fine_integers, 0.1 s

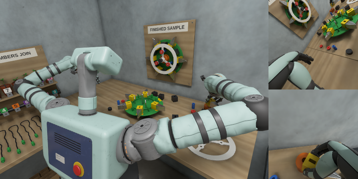R 626 -387 928, 29 45 -84, 61 -77 -20, 28, tips 12 18 104, 20 59 106, 5 60 105. L 469 368 1019, -1 -1 -100, -82 57 0, 81, tips 13 10 103, 20 -90 104, 6 -89 105. Base. Camera -178 -394 1363, 77 49 -41, 49 -87 -11
62584,-38693,92752,-25908,-8185,-6061,2846,1223,1847,10418,2035,5899,10550,493,6007,10512,46854,36766,101913,14443,-27799,19,8060,1261,1020,10298,2015,-8958,10409,554,-8937,10513,0,0,0

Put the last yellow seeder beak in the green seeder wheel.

62338,-35908,93127,-24915,-10212,-5557,1390,1598,4881,9238,1816,4235,10043,445,4454,9903,46852,36786,101906,14445,-27798,28,8060,1267,1034,10285,2008,-8969,10451,547,-8933,10503,0,-2,3
